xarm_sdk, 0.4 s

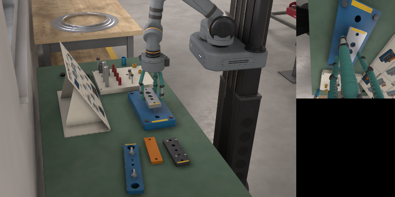R 363 85 79, -1 0 -100, 43 90 0, 78. Base. Camera 685 1518 879, -18 -86 -48, -98 20 1
arm.set_servo_cartesian([363.1, 85.1, 79.1, -180.0, -0.4, 154.4])
arm.set_gripper_position(521)
base.move(0.0, 0.0, 0.0)

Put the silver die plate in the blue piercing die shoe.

arm.set_servo_cartesian([362.5, 84.5, 72.7, -180.2, 0.0, 154.4])
arm.set_gripper_position(459)
